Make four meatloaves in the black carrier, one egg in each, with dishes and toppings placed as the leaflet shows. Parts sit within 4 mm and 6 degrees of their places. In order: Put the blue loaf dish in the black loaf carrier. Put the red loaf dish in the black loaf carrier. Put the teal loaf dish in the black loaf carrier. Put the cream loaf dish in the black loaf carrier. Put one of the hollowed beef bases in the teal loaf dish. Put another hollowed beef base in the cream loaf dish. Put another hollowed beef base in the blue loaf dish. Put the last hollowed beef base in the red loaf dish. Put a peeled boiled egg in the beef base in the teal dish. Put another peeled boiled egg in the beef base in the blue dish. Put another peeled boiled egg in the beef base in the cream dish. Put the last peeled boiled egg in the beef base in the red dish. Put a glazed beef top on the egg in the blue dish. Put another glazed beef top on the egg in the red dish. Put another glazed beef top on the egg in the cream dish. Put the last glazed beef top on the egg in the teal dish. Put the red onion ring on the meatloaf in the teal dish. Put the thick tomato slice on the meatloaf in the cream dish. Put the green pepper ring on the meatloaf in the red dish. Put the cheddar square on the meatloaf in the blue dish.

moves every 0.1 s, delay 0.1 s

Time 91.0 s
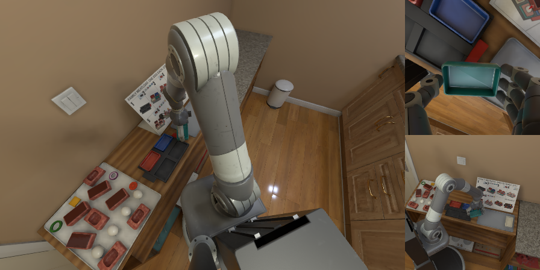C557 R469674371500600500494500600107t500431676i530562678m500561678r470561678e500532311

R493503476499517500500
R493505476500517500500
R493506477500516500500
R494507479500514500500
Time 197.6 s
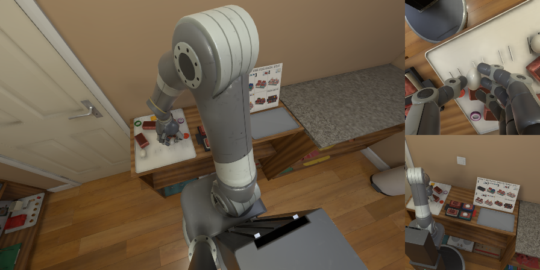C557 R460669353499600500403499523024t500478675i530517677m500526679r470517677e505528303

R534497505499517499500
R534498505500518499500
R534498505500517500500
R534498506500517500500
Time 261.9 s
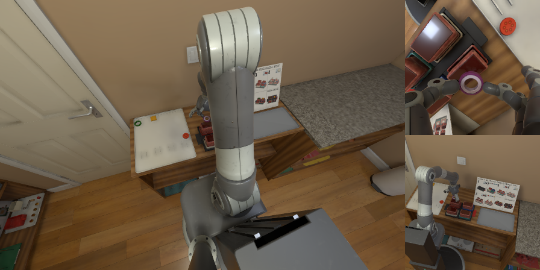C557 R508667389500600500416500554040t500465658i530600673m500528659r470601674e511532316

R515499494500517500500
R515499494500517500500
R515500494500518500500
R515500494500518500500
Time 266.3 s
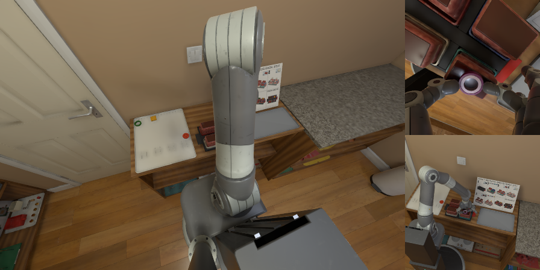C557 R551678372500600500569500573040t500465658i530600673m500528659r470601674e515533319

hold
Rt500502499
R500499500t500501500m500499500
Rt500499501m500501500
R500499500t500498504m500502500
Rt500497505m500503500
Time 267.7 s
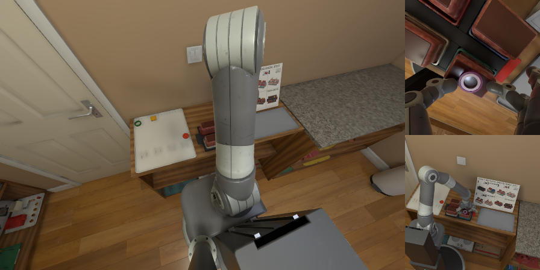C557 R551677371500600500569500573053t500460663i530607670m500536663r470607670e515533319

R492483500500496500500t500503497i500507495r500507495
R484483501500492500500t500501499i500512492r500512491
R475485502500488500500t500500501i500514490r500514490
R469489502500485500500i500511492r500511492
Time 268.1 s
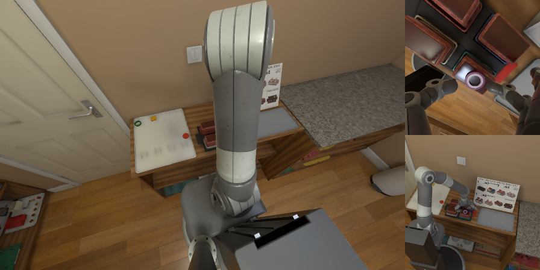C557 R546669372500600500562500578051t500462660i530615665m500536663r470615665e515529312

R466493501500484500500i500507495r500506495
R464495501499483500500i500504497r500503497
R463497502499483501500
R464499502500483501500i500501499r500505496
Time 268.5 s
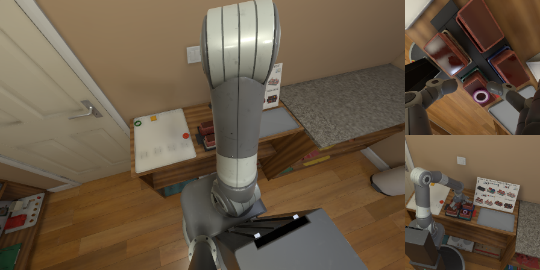C557 R530666373500600500540500592051t500461661i530624658m500536663r470621660e513527306

R464500502500483500500
R464501502500483500500r500504497
R464503502500483501500r500501499
R464504502500483501500
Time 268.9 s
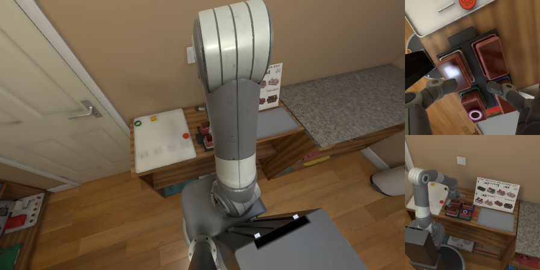C557 R514667374500600500514500599051t500461661i530625657m500536663r470626656e510527304

R464505501500483500500
R464506501500483500500e485505504
R464509502500483501500r500502498
R464511502500483501500
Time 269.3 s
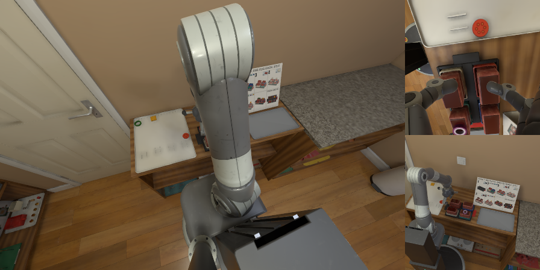C557 R498669374501600500487500599051t500461661i530625657m500536663r470623659e505529306

R464514502500483500500
R464517501500483500500
R466522501500484501500
R471525502501486501500
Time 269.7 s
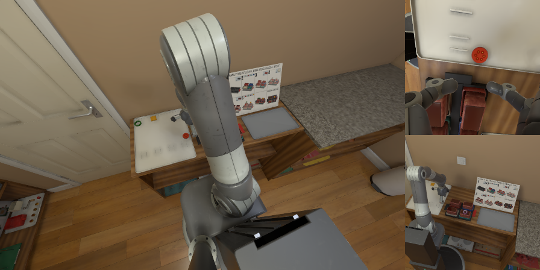C557 R482676375501600499461501592051t500461661i530625657m500536663r470623659e497533310

R479526502501490501500
R487525500500494501500
R494520500500497501500
R498514500
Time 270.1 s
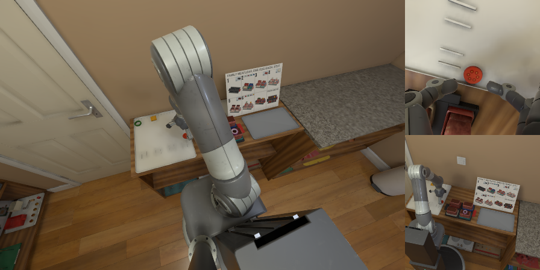C557 R473688376500600499449501586051t500461661i530625657m500536663r470623659e490539318

R500507500
hold
hold
R501503500
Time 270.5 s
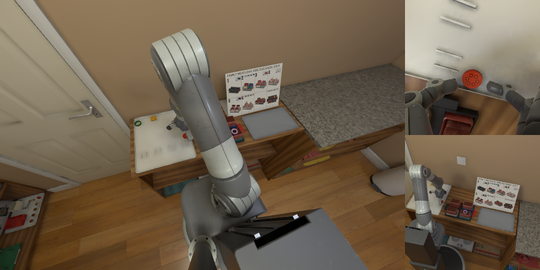C557 R473690376500600500449500586051t500461661i530625657m500536663r470623659e489541320

R500507500500499500500
R500510500
R500510500
R500508500
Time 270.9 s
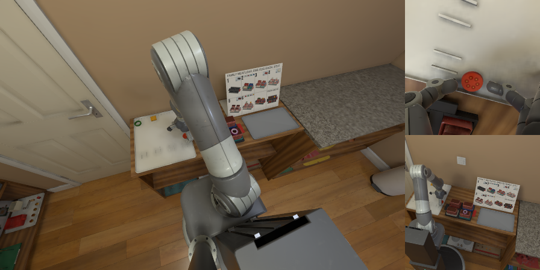C557 R473694376500600500448500585051t500461661i530625657m500536663r470623659e489543322

R500505500
hold
Rm500501501
hold
hold
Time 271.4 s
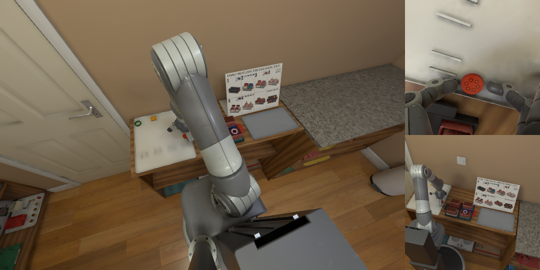C557 R473695376500600500448500585051t500461660i530625657m500536662r470623659e488544323

Rt500505498m500495498r500502498
hold
Rt500505498
Rm500497499
Rm500495500
Rt500501500m500495500
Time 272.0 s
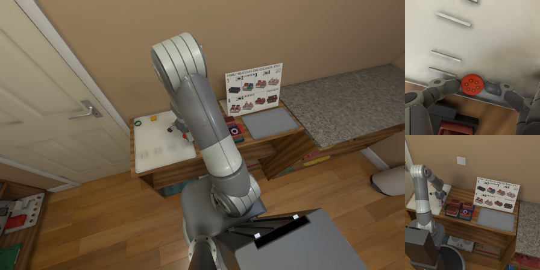C557 R473696376500600500448500585042t500466658i530625657m500531660r470622659e488544323

Rt500496501m500495500
Rt500501500m500499500
Rt500504499i500497502m500497498r500501499
Rt500506498i500493506m500497498r500497502
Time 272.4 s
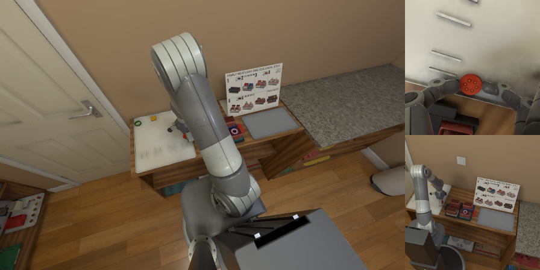C557 R473696376500600500448500585038t500465658i530625657m500527660r470622659e488544323

R500498500t500505499i500493506m500496498r500494505
R500494500i500492506m500495498r500494505
R501488500i500492506r500495504
R501482500i500492506
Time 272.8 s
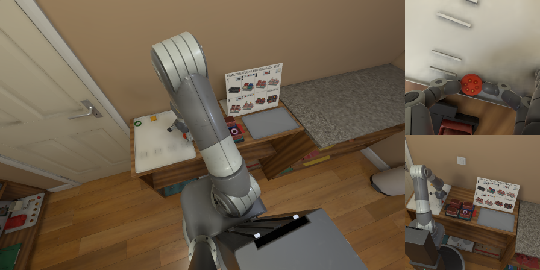C557 R473694376500600500448500585035t500468658i530618663m500527660r470615665e488543323

R504475499500498500500t500504499i500492505r500497502
R508468497500496500500i500492505
R516465495500492500500i500493504
R526465492500487500500i500493504m500495499r500498501
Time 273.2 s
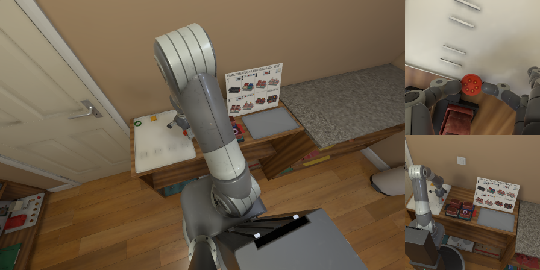C557 R475683375500600500445500584034t500469658i530608670m500526659r470611668e493537316

R532469491500484499500
R534477490499483499500t500504498i500496502r500497502
R534484489499483499500r500496502
R534490490499483499500
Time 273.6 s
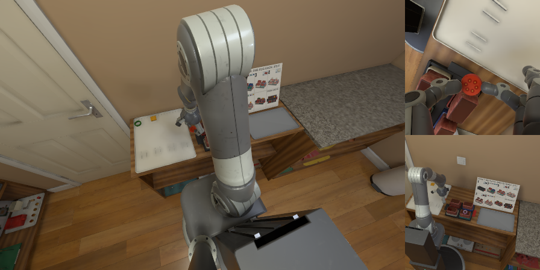C557 R488670371499600501428499569032t500469658i530601673m500525659r470609669e506528306

R535494489499483499500
R535498490500482499500r500496502
R533502490500483500500
R530505490499485500500r500495502
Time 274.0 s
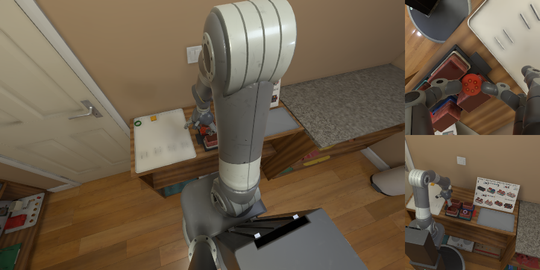C557 R503667366500600501411499546032t500470658i530600674m500525660r470605671e515525300

R525508492499488499500
R521512494500490499500
R515514496500492499500
R509513498500496499500
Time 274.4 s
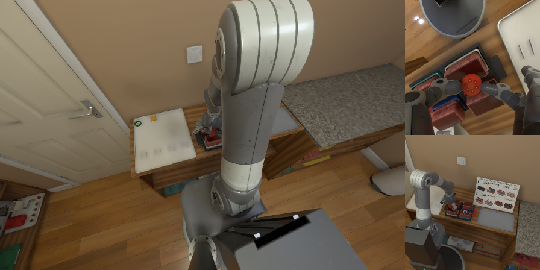C557 R515671362499600500404499528031t500470658i530600674m500525659r470600674e519525300

R504509499
R501504499500500500500
hold
hold
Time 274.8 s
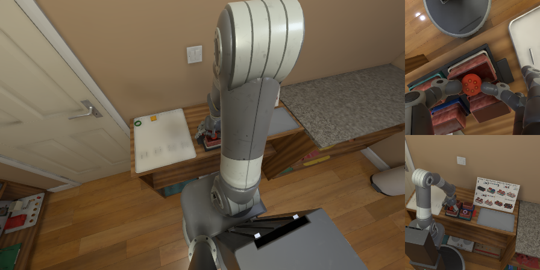C557 R517675362500600500403500524031t500470658i530600674m500525659r470600674e518526303

hold
R499503499
R499505499
R500506499
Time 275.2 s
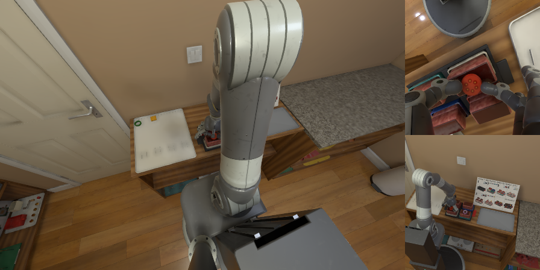C557 R517675362500600500403500524031t500470658i530600674m500525659r470600674e518526304

R500506500
R500504500
hold
R500500500
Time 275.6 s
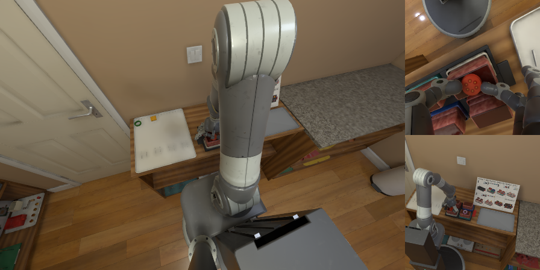C557 R517678361500600500403500524031t500470658i530600674m500525659r470600674e517527306

hold
R500500500500499500500t500503499m500497499
Rt500501500m500499500
Rt500499500m500501500
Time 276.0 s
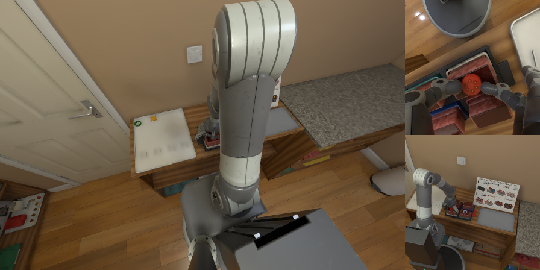C557 R517678361500600500403500523031t500470658i530600674m500525659r470600674e518527306

Rt500497500m500502500
R500499500t500496500m500504500
Rt500495501m500505500
Rt500493502i500512493m500509502r500512493
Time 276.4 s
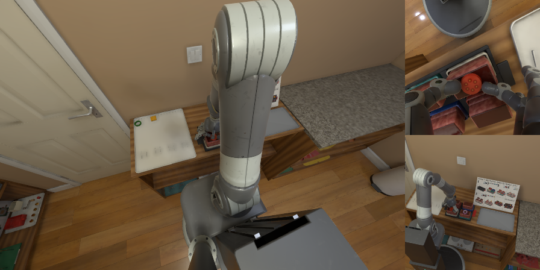C557 R517677361500600500403500523035t500468658i530600674m500527660r470600674e518527306

Ri500518489r500518489
Ri500518488r500519488
Rt500499501i500513490r500514490
Ri500508493m500501501r500509493
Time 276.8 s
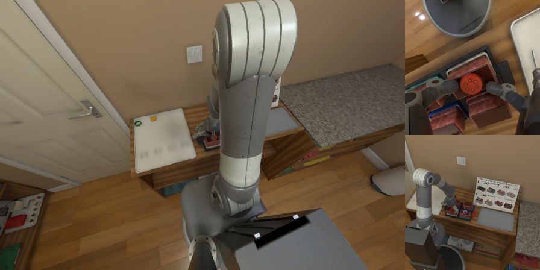C557 R517677361500600500403500523050t500462659i530617663m500535662r470617663e518527306

R500499500i500506495
R500493500
R498486501
R489483504500499500500r500501499
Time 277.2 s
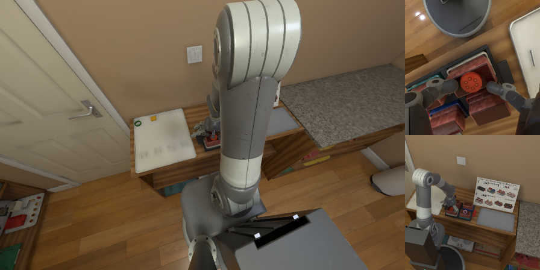C557 R517675361500600500403500523051t500462660i530625657m500536662r470624658e518526304

R478484508500498500500
R465487511500497500500
R457489515500496500500e484503503
R452492517500495500500
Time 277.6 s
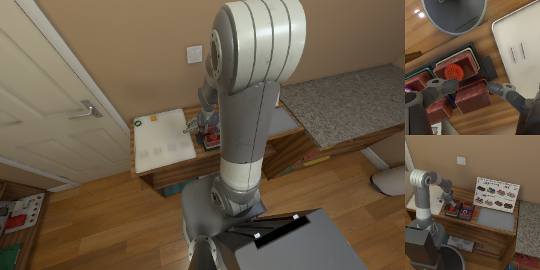C557 R505668366500600500402500520050t500462660i530625657m500536662r470624657e517525301

R449495517500495500500
R448497517500496500500
R448498517500496501500
R448499518500495501500
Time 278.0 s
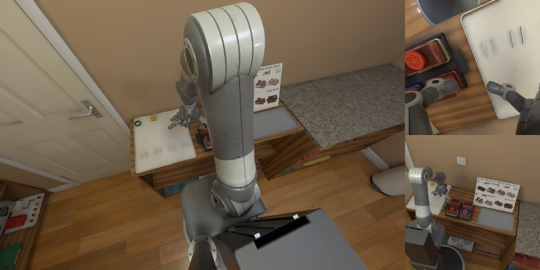C557 R482666373501600500401501513050t500462660i530625657m500536662r470625657e507528305

R448500518500495501500
R448501518500495501500
R448502517501495501500
R449503518501496501500
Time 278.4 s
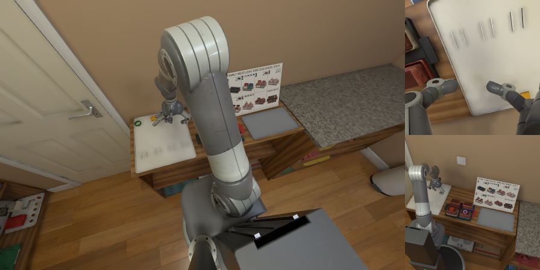C557 R462666380500600499400500506050t500462660i530625657m500536662r470625657e497534313

R449504517500496501500
R449506518500495500500
R449507517501495501500
R449509517501496501500
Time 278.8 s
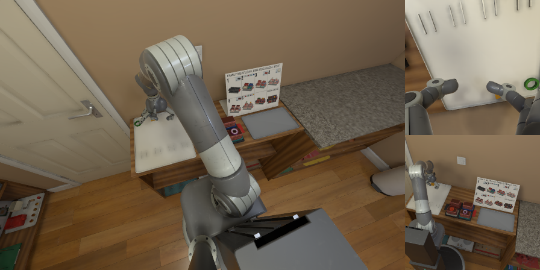C557 R436668389501600499400501498050t500462660i530625657m500536662r470625657e485544321

R450510517501496501500
R450513518501495501500
R451516517501495501500e470541514
R455519515501496501500
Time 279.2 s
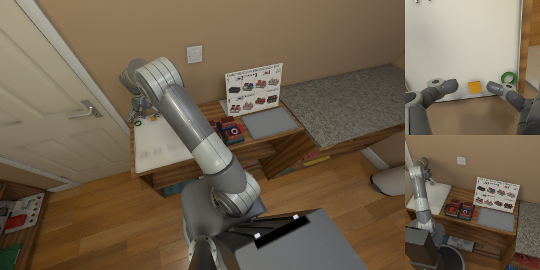C557 R416673396501600500400501492050t500462660i530625657m500536662r470625657e473559329

R461522513501497501500
R472523511501497501500
R482523508
R490519505501499501500
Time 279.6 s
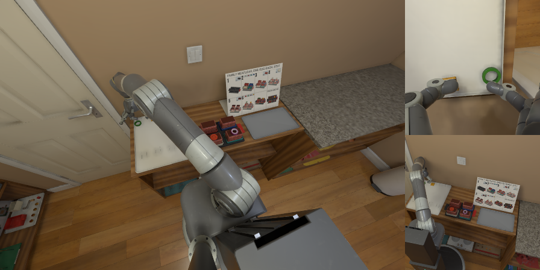C557 R399682402501600500401501487050t500462660i530625657m500536662r470625657e462579334

R496514503
R499507501
R500502500500500501500
R500499500
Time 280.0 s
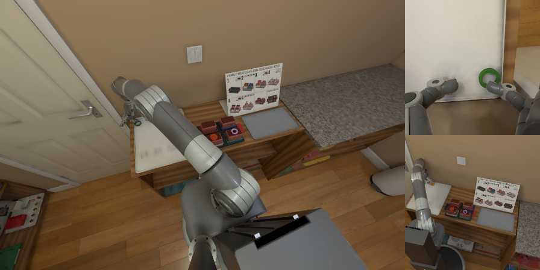C557 R396689403500600500401500486050t500462660i530625657m500536662r470625657e460585336

hold
hold
R501503500
R500507501
R500510501
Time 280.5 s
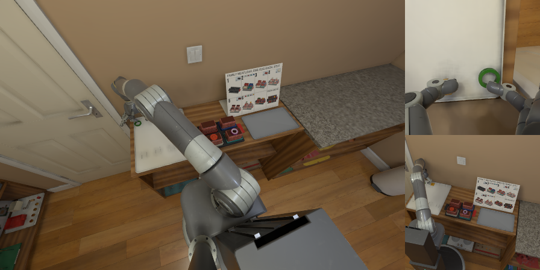C557 R396689403500600500401500486050t500462660i530625657m500536662r470625657e460585336

R500510500
R500508500
R501505500
R504502499
